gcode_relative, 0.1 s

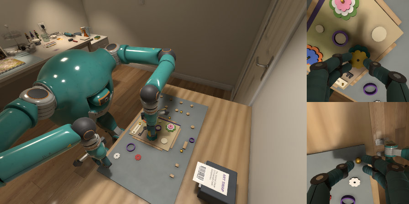R 352 -247 38, 0 0 -100, -99 13 0, 14, tips 0 -16 145, 12 15 146, -12 16 146. L 464 -22 54, -1 0 -100, 61 -79 -1, 21, tips 0 19 146, 12 -19 147, -12 -19 147. Base. Camera 690 -394 641, -36 64 -67, 88 47 -3

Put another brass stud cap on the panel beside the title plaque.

T1 G91 G1 X-0.1 Y0.2 Z-4.8 A-0.5 B-0.1 C0.0 S10.1
T1 M100 (thumb) 0.0 3.9 -1.6
T1 M100 (index) 0.0 -2.8 -1.1
T1 M100 (middle) 0.0 -2.6 -1.1
T2 G91 G1 X0.4 Y0.0 Z-1.6 A0.0 B0.0 C0.0 S6.0
